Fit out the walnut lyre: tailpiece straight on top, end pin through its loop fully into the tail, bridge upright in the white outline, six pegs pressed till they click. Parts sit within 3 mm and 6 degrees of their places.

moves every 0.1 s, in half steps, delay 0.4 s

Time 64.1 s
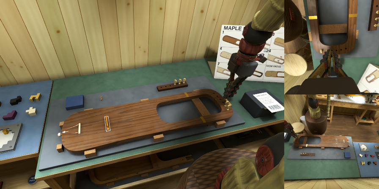C543 R592626392500600501474499597004e576478325

hold
hold
R498498499
R496498499
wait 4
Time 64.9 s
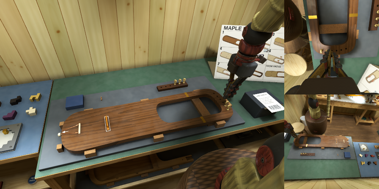C543 R592626393500600501474499597004e576478325

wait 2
R501502498499500502500
R502506497
R502512497
R500514497
R500520497
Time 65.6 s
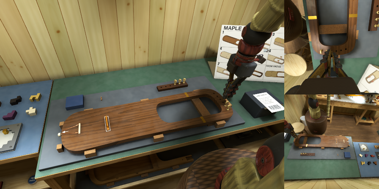C543 R592626393500600501474499597004e576478326

R500526497
R500530497
R500524497
R500520497
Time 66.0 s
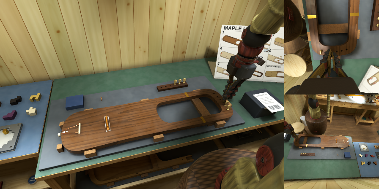C543 R592630393499600501474499597004e577480328

hold
hold
R500508497
R500500497500500500510
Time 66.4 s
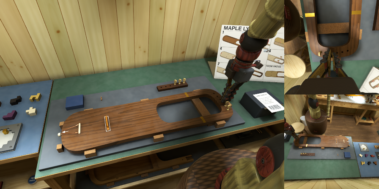C543 R592633393500600501475499597004e578481330

R500498497500498500503
hold
hold
hold
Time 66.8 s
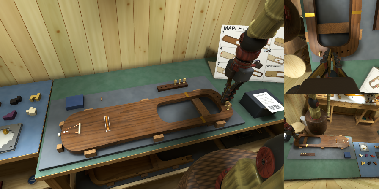C543 R592633393500600500474500597004e577481330

hold
hold
hold
R501482498
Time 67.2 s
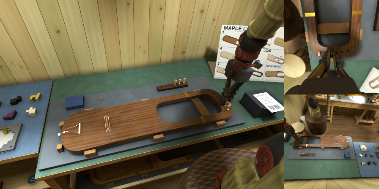C543 R592633393500600500474500596008e577481330

R498466499500502500500
R488456506500506500500
R477458516500512500505
R458470532500524500500
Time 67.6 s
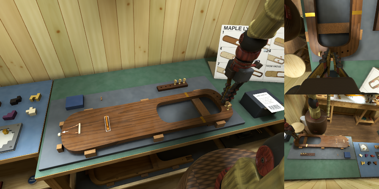C543 R592632393500600500474500596008e577481329

R443484543500532500500
R434494549500536500500
R434496549500538500500
R434496549500538500500
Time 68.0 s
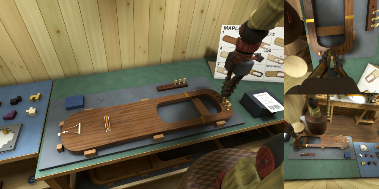C543 R587624396500600501483499599008e574478326

R434498549502538501500
R434498546502536501500
R435498547502536501500
R434496549502538501500
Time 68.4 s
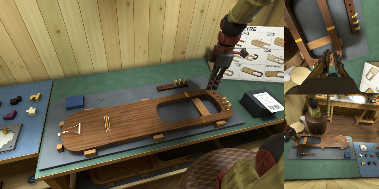C543 R571623408501600500514500599013e569480333

R436498550500538503500
R434500549500538503500
R437502549502536501500
R443508543500532500500
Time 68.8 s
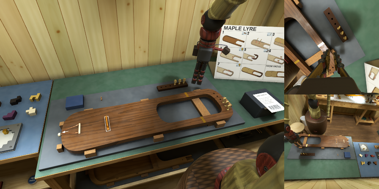C543 R557623419501600500540499592013e563484340

R454518534502526501500
R472524519502518501500
R487522508502510501500
R497518500
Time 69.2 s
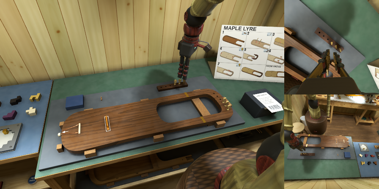C543 R545624428500600500560500580013e557489348

R503512500
R503506500
R503502500
hold
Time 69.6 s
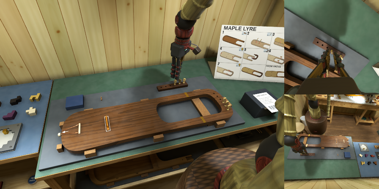C543 R541630431500600500567500574013e554493352

hold
hold
hold
hold
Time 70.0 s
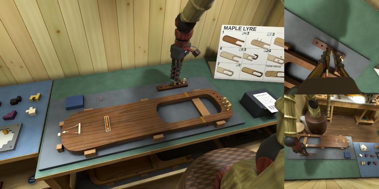C543 R541631431500600500567500575013e554493353

R504498498
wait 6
R501498498500494500500
R501500498500488500500
R501502498500482500500
R501502498502480501500
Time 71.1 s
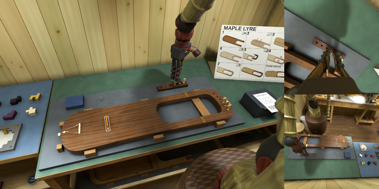C543 R541631431500600500567500575013e555493353

R501506498502484501500
R501512498500492500500
R501516498
R501516498
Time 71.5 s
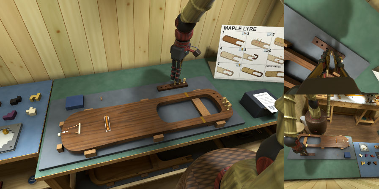C543 R541632431500600500559500581013e554494353

hold
R502500497
hold
R502498497499500502487
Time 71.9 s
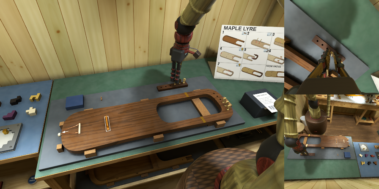C543 R541636431500600500555500584013e554496355

hold
R503498500
hold
hold
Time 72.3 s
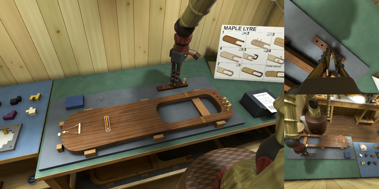C543 R541636431500600500555500584013e554496355

hold
hold
hold
hold
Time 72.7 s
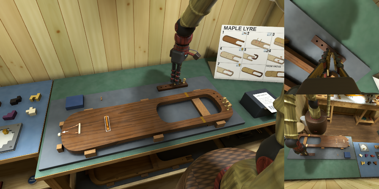C543 R541636431499600500555501584005e554496355

hold
hold
hold
R501480498
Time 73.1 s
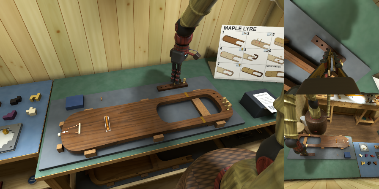C543 R541636431499600500555500584004e554496355

R504462498502498501500
R515438489502494501500
R530430477500486500500
R554442462498476499500
R573468451498466499500
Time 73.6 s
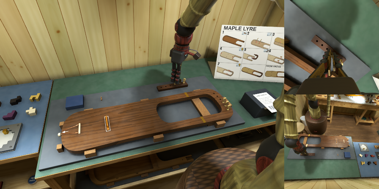C543 R541634431499600500554500584004e555494353

R581488447500462500500
R581496447500462500500
R581498444498462499500
R579498443500462497500
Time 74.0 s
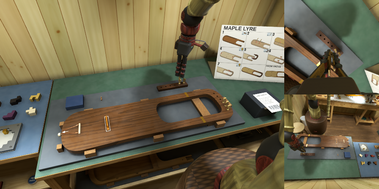C543 R551622424499600501540500592004e560486344

R578498444501462498500
R578498444500462500500
R575498448498464499500
R568500452500466497500
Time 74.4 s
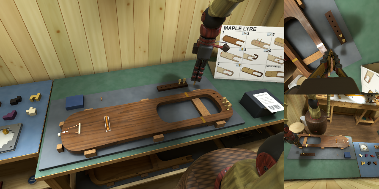C543 R568622413499600501512499599004e567482336

R552502463500474497500
R537504472498480499500
R525506481500486500500
R516506487501492498500
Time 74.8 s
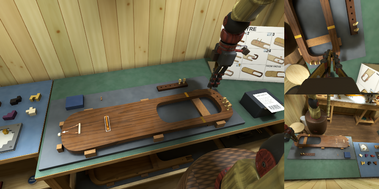C543 R584622402499600501486499599004e573479329

R510506490
R503506495500498500500
R500504497
R500502497
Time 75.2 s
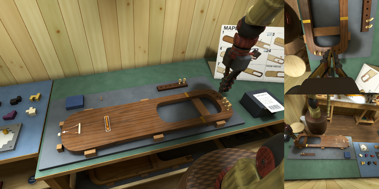C543 R590624399499600501475499597004e576479328

R500500497
hold
hold
hold
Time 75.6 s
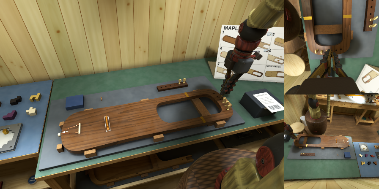C543 R591626398499600501474499597004e576479329

hold
R498496499
R497496498
hold
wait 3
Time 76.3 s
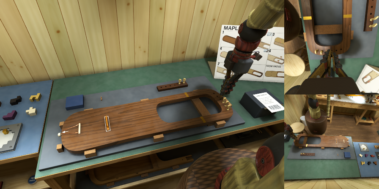C543 R591626398499600501474499597004e576479329

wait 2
R501502498501500498500
R501508498
R500512497
R498514499
R500520497
R501526498
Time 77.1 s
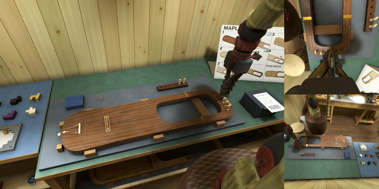C543 R591627398500600501474499597004e576480329

R501530498
R500526497
R500524497
hold
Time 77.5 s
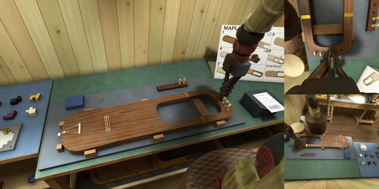C543 R590631398500600501474499597004e577482332

hold
R501508498
R501502498500500500510
R501500498500500500503
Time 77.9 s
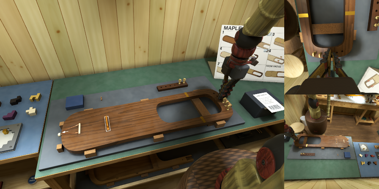C543 R590632398500600501474499597004e577483333

R501498498
hold
hold
hold
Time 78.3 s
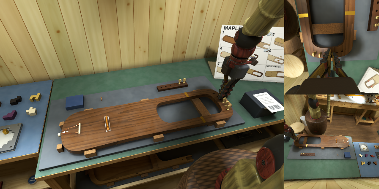C543 R590632398501600501474500597004e577483333

hold
hold
hold
R500482497
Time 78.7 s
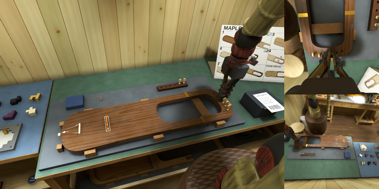C543 R591633398500600501474499597008e577483333

R497466500500502500500
R483458510500508500500
R466462525500518500505
R447476544500528500500
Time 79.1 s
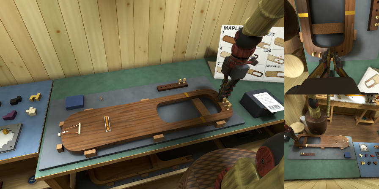C543 R591632398500600501474499597008e577482332

R433488554499536502500
R428496557499538502500
R428496557500538500500
R428496555500540500500
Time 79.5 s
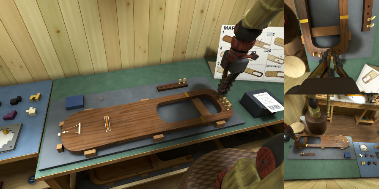C543 R586625402501600501483499599008e573480331

R429496556502540501500
R429498556502540501500
R429500556502538501500
R435504552502536501500
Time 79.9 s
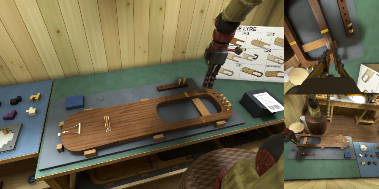C543 R570624414501600500511500599013e567484339

R444512546502532501500
R461518531502522501500
R479522517500512503500
R493520507500506503500
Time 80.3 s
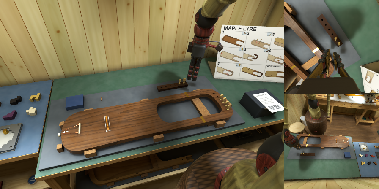C543 R553625428501600500542500591013e560489347

R499514502
R501508498
R502502497
hold
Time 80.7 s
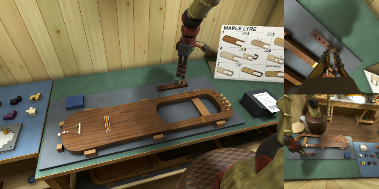C543 R547629433500600500552500585013e557493353

hold
hold
hold
hold
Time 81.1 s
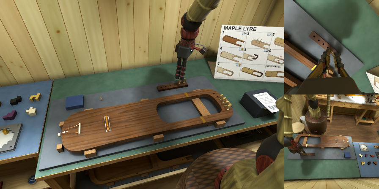C543 R547631433500600500552500585013e557494353

R503498500
hold
hold
hold
R502496497
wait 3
R501500498503496500500
R501504498503494500500
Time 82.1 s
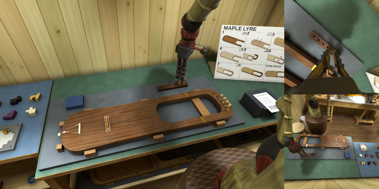C543 R547631433500600500552500585013e558494353

R501512498500494500500
R501516498500496500500
R501518498
R501514498
R501508498
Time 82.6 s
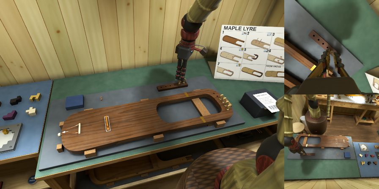C543 R547633433500600501549500587013e557494354

hold
hold
R501496496500500500487
hold
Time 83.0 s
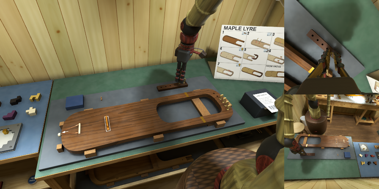C543 R547636433500600501548499587013e557496356

R501498498
hold
hold
hold
hold
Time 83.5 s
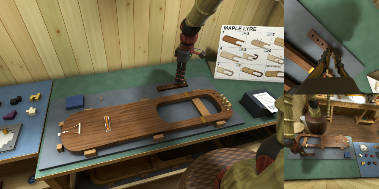C543 R547636433500600501548499587013e557496355

hold
hold
hold
hold
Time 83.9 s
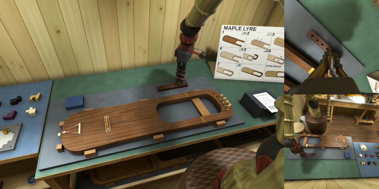C543 R547636433500600501548499587004e557496356

hold
R501482498
R502464497500498500500
R511440491500494500500
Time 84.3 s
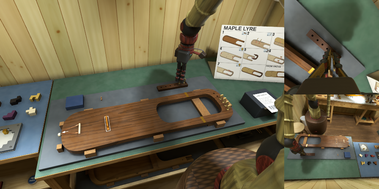C543 R547636433500600501548499587004e557496356

R525430481500488500500
R545440468500480500500
R561466455500470500500
R569486450499464502500
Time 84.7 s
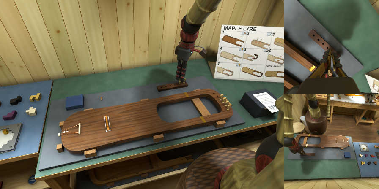C543 R548630432500600501547499588004e558493352

R569494450498464499500
R569498450498464499500
R568498448498464499500
R568498448500464500500
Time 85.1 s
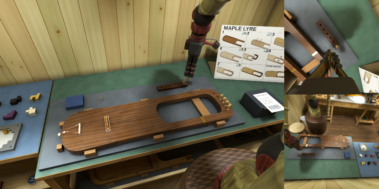C543 R561622423499600502525499597004e564486343

R567496449501464498500
R560498452500466497500
R553500459498470499500
R540504467498478499500
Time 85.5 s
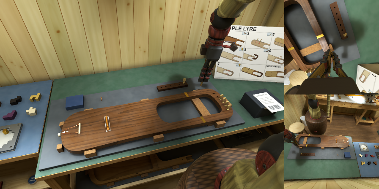C543 R576622412499600501499499600004e570482336

R529504476498484499500
R519504484500488497500
R512504489501492498500
R506506492
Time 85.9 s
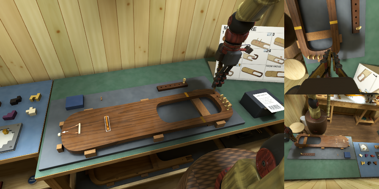C543 R586623405499600501479499598004e574480332

R503506495
R501504496
R500502497
hold
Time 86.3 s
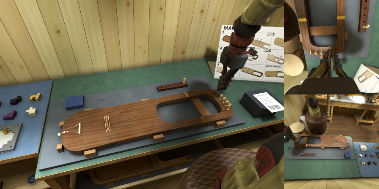C543 R589625403500600501474499597004e575480331

hold
hold
hold
hold
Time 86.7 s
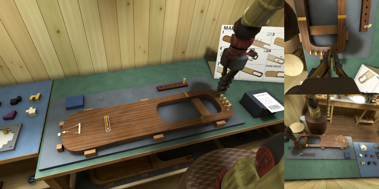C543 R589626403500600501475499597004e575481332

R498498499
R497498498
hold
hold
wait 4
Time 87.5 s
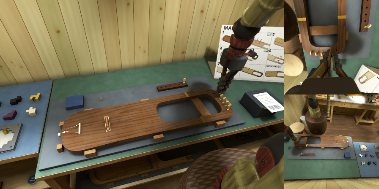C543 R588626403500600501475499597004e575481332

R501502498
R500506500499498502500
R500512500
R501514498500500500500
R500522497
R500524497
R500528497
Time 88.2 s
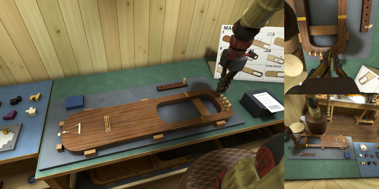C543 R588628403500600500474500597004e576482333

R501524498
R501520498
hold
hold
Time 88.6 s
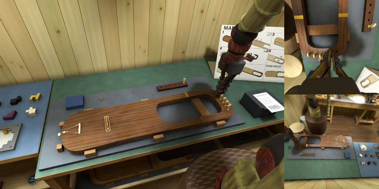C543 R588632403500600501474499597004e576484336

R501508498
R501500498500500500510
R501498498500500500503
hold
hold
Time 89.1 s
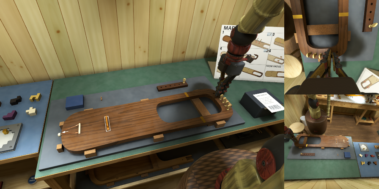C543 R588632403500600500474500597004e576484337

hold
hold
hold
R498480499
